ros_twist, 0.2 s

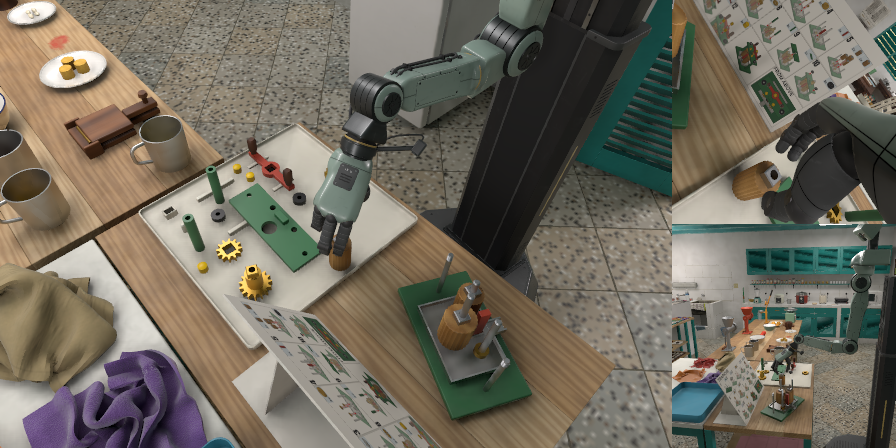R 568 59 109, 7 -12 -99, 85 52 0, 52, tips 20 20 148, 31 92 150, 8 92 149, -13 48 80. Base. Camera 885 490 823, -36 -50 -79, -81 58 0

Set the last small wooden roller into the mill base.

twist: {linear: {x: 0.003, y: -0.005, z: -0.100}, angular: {x: 0.00, y: 0.00, z: 0.00}}
gripper: {position: 0.052}
thumb: {thumb_x: 0.000, thumb_y: 0.000, thumb_z: 0.000}
index: {index_x: 0.000, index_y: 0.000, index_z: 0.000}
middle: {middle_x: 0.000, middle_y: 0.000, middle_z: 0.000}
ring: {ring_x: 0.000, ring_y: 0.000, ring_z: 0.000}
cmd_vel: {linear: {x: 0.000, y: 0.000}, angular: {z: 0.00}}
